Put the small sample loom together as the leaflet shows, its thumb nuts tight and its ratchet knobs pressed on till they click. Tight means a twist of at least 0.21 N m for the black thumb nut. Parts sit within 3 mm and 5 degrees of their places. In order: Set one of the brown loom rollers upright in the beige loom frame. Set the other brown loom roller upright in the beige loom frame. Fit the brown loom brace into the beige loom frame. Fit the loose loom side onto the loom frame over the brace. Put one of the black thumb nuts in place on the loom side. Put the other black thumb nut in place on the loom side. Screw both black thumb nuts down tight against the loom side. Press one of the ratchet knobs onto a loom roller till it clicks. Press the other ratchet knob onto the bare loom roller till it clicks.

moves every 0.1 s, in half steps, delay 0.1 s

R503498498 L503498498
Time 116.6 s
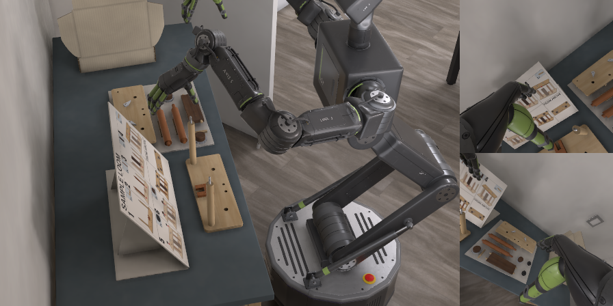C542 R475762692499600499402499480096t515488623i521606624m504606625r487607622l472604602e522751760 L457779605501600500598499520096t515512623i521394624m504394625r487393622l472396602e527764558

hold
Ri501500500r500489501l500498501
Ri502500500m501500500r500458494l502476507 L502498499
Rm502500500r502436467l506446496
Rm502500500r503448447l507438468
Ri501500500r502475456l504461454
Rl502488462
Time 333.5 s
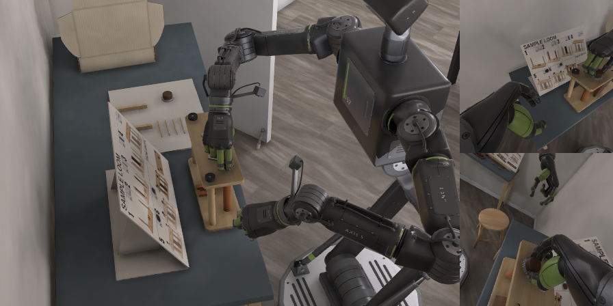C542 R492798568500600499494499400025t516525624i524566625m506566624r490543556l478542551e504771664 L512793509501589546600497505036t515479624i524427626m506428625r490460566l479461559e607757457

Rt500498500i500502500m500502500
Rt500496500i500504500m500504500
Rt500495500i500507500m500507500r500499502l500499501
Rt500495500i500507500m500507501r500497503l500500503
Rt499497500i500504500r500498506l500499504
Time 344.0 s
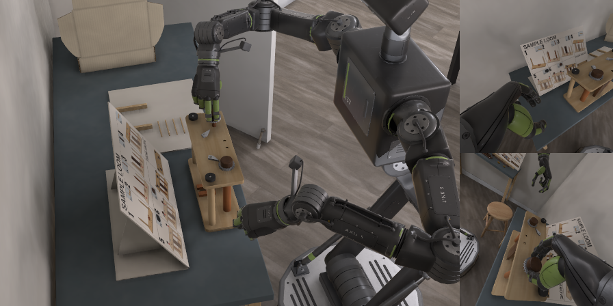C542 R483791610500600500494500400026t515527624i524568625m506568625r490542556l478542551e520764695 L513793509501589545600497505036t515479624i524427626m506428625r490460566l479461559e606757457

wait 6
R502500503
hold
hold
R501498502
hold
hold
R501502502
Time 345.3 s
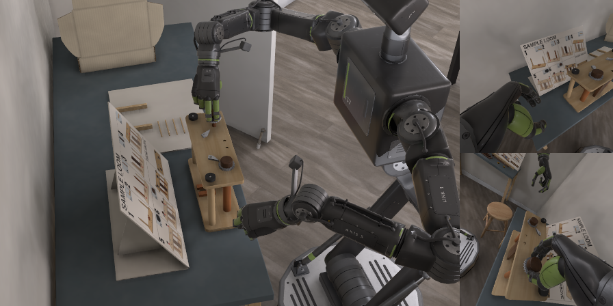C542 R483791610500600500494500400026t515527624i524568625m506568625r490542556l478542551e520764695 L512793509501589546600497505036t515479624i524427625m506428625r490460566l479461559e606757457

R502508499
R502510499
R502508499
hold
hold
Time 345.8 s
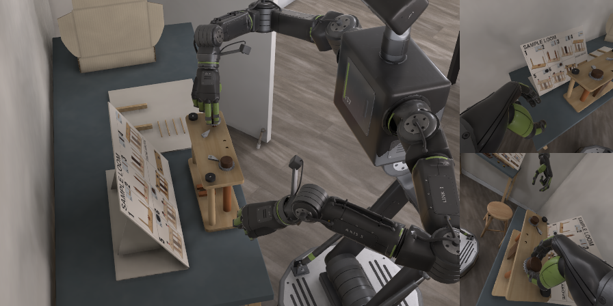C542 R483793610500600500494500400026t515527624i524568625m506568625r490542556l478542551e520764695 L512793509501589546600497505036t515479624i524427626m506428625r490460566l479461559e606757457

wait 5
R504500502
R504502502
R503506500
R501508502
R501510502
R501510502
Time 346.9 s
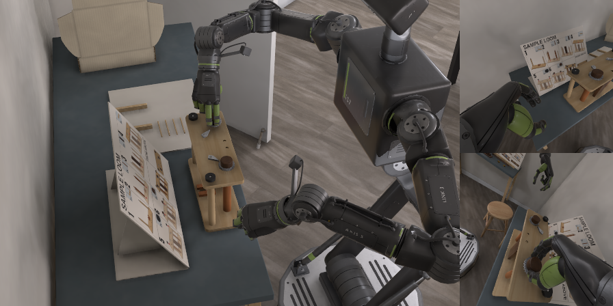C542 R483794610500600500494500400026t515527624i524568625m506568625r490542556l478542551e520765695 L512793509501589546600497505036t515479624i524427626m506428625r490460566l479461559e606757457

R501510502
R501506502
R503502500
hold
hold
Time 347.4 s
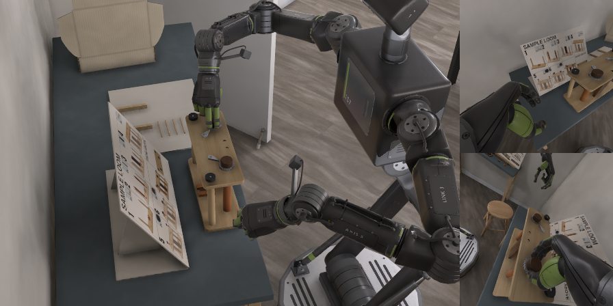C542 R483797610500600500494500400026t515527624i524568625m506568625r490542556l478542551e521766696 L512793509501589546600497505036t515479624i524427626m506428625r490460566l479461559e606757457

R501498502
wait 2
R501500502
R501504502
R503506500
R503510500t501517496i498490498
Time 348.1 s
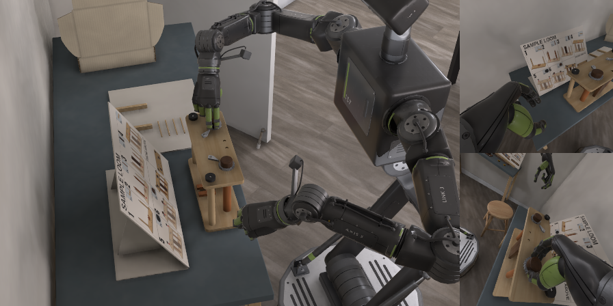C542 R483797610500600500494500400026t515527624i524567625m506568625r490542556l478542551e521766696 L513793509501589546600497505036t515479624i524427625m506428625r490460566l479461559e606757457

R501514502
R502518503
R502522503t501519495i499491498
R502524503
R501526504
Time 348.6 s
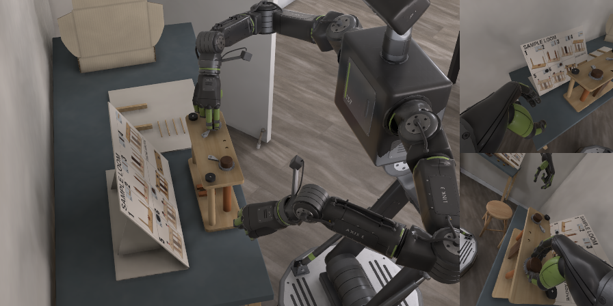C542 R483798610499600499494499400026t515526624i523566625m506567624r490542556l478542551e521766696 L513793509500589546600497505036t515479624i524427626m506428625r490460566l479461559e606757457

R501528504
hold
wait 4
R501522504
R501518504
R501510504
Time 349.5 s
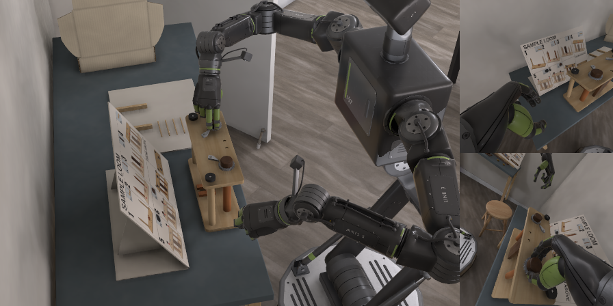C542 R483798610499600499494499400026t515526624i523566625m506566623r490542556l478542551e521766696 L513792509500589546600497505036t515479624i524427626m506428625r490460566l479461559e606758457

R501502504
R501498504
R502494503
R502494503
hold
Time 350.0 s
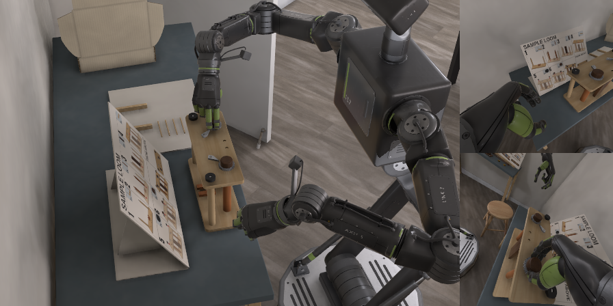C542 R483798610500600500494500400026t515526624i524567625m506567624r490542556l478542551e521766696 L512793509501589546600497505036t515479624i524427626m506428625r490460566l479461559e606758457

hold
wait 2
Rt501510498i499496499m500495499
Rt500499500i500499500m500499500
Rt500498500i500502500m500502500
Rt500496500i500504500m500505500
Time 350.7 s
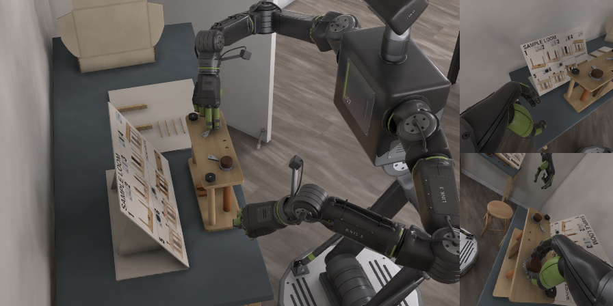C542 R483797610500600500494500400028t515524625i524568625m506567625r490542556l478542551e521766696 L512793509501589546600497505036t515479624i524427626m506428625r490460566l479461559e606757457

Rt500490500i500511500m500511500r500499502l500499501
Rt500489500i500511500m500512501r500498506l501498505
Rt500493500i500507500m500507501r500499505l500499504
Rr500499503l501498504
R501492502r500500502l500499504
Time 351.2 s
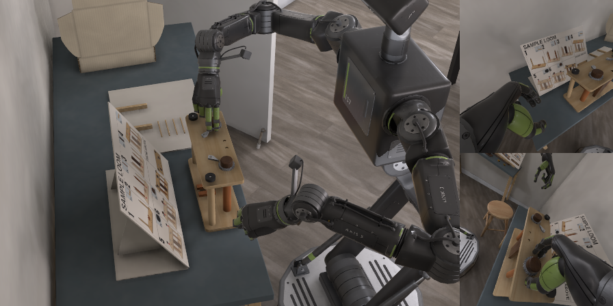C542 R483797610500600500494500400051t515514625i524579625m506580626r490541561l478540555e521766696 L512793509501589546600497505036t515479624i524427626m506428625r490460566l479461559e606757457

R501482502r500500502l501499504
R505470504r500500502
R508462507r500500502
R517456520r500500502l500500501
R529456533r500500502
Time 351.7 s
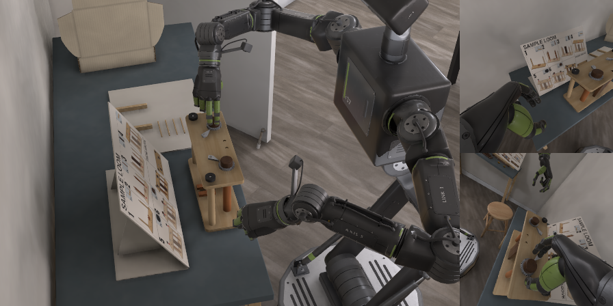C542 R484791611500600500494500400051t515514625i524579625m506580626r490541564l479539559e521764696 L512793509501589546600497505036t515479624i524427626m506428625r490460566l479461559e606757457

R541458545r500500502
R548462554
R553464561
R553466561
R548468554
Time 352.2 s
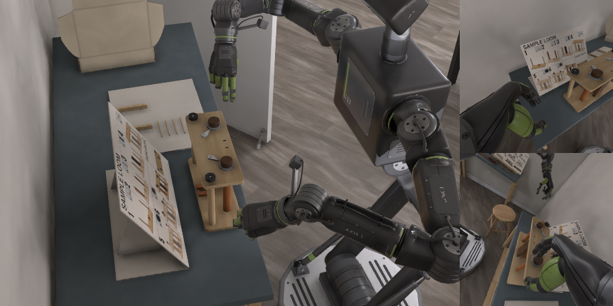C542 R497779627499600500494500400051t515514625i524579625m506580626r490541566l479539559e536754710 L513793510501589546600497505036t515479624i524427626m506428625r490460566l479461559e606757457

R542472546
R531480535
R518488521
R510492510
hold
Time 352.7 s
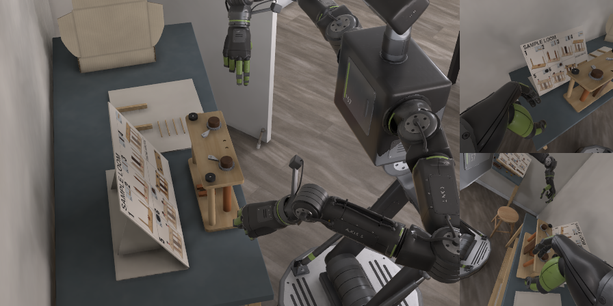C542 R504775635500600500494500400051t515514625i524579625m506580626r490541566l479539559e546748715 L513793510501589546600497505036t515479624i524427626m506428625r490460566l479461559e606758458

hold
hold
hold
hold
hold
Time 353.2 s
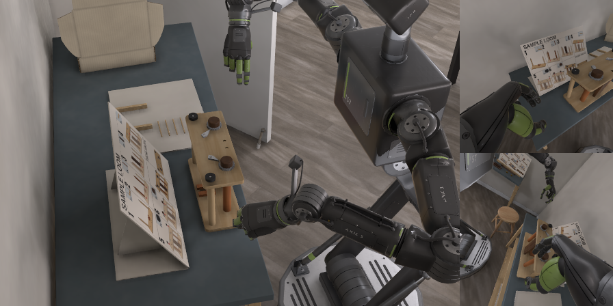C542 R504775635500600500494500400051t515514625i524579625m506580626r490541566l479539559e547747715 L512793510501589545600497505036t515479624i524427626m506428625r490460566l479461559e606758457

hold
hold
hold
hold
hold
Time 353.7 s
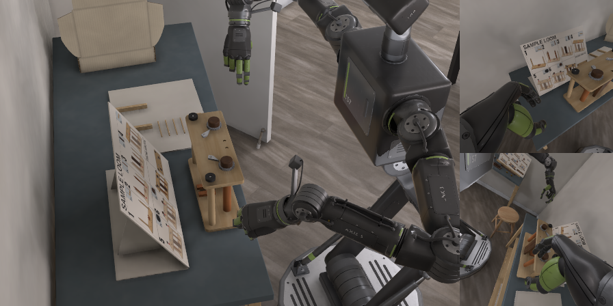C542 R504775635500600500494500400051t515514625i524579625m506580626r490541566l479539559e547747715 L512793510501589545600497505036t515479624i524427626m506428625r490460566l479461559e606758457

done
